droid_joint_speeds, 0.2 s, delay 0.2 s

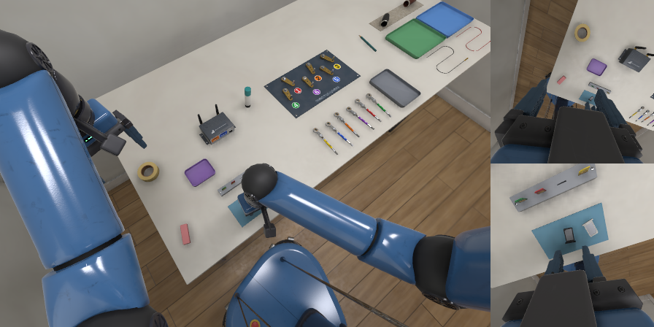R joints -10 -12 101 -1 -88 34, 350 -171 849, 0 -1 -100, -40 -92 1, 39. L joints -24 40 75 0 -114 24, 594 -17 1100, 0 0 -100, 0 -100 0, 94. Torso joints 818. Base. Camera 274 -39 1491, 28 -31 -91, -77 -64 -1

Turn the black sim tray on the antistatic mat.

[-0.03, 0.03, -0.09, -0.02, 0.03, 0.04, 0.59, 0.01, 0.00, 0.00, 0.00, 0.00, 0.00, 0.00, 0.000, 0.000, 0.000, 0.00]
